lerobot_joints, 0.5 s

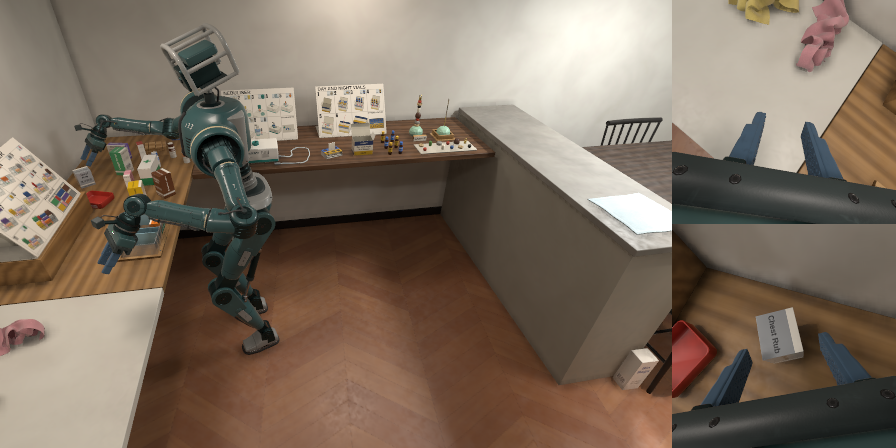R joints 37 49 -11 65 -113 69 -33, 601 -494 914, 60 21 -78, 33 -94 1, 77. L joints -17 70 24 121 -129 72 39, 447 468 991, 63 18 -76, 27 -96 0, 42. Torso joints 401. Base. Camera 156 1544 1776, -31 -75 -58, -93 38 1
{"right_j1.pos": 37.3, "right_j2.pos": 49.1, "right_j3.pos": -11.1, "right_j4.pos": 65.2, "right_j5.pos": -113.3, "right_j6.pos": 68.8, "right_j7.pos": -33.3, "right_grip.pos": 70, "left_j1.pos": -17.3, "left_j2.pos": 70.3, "left_j3.pos": 24.1, "left_j4.pos": 121.0, "left_j5.pos": -128.6, "left_j6.pos": 71.8, "left_j7.pos": 38.6, "left_grip.pos": 38, "t1.pos": 401.0, "forward.pos": 0.0, "left.pos": 0.0, "turn_left.pos": 0.0}

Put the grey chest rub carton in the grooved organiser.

{"right_j1.pos": 41.5, "right_j2.pos": 43.5, "right_j3.pos": -14.3, "right_j4.pos": 55.6, "right_j5.pos": -114.2, "right_j6.pos": 65.1, "right_j7.pos": -38.7, "right_grip.pos": 70, "left_j1.pos": -17.3, "left_j2.pos": 70.3, "left_j3.pos": 24.1, "left_j4.pos": 121.0, "left_j5.pos": -128.6, "left_j6.pos": 71.8, "left_j7.pos": 38.6, "left_grip.pos": 38, "t1.pos": 401.0, "forward.pos": 0.0, "left.pos": -0.1, "turn_left.pos": 0.0}
